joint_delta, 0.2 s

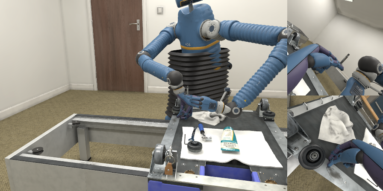R joints 85 -19 -93 64 85 -73 -53, 557 446 16, 19 -21 -96, -68 67 -29, 8, tips 15 28 144, 24 50 142, 6 53 142, -8 33 66. L joints 30 88 -57 99 57 60 98, 598 556 168, 33 -94 10, -91 -34 -24, 0, tips 19 -31 144, 16 -52 143, 7 -37 66, -10 -36 57. Torso joints 114. Camera 1417 1496 517, -49 -83 -27, -86 51 -2

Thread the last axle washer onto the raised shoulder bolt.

R501500500501500499501496t500503500i500499500m500500500r500500500 Lt501477497i503523488m501500500r500500500
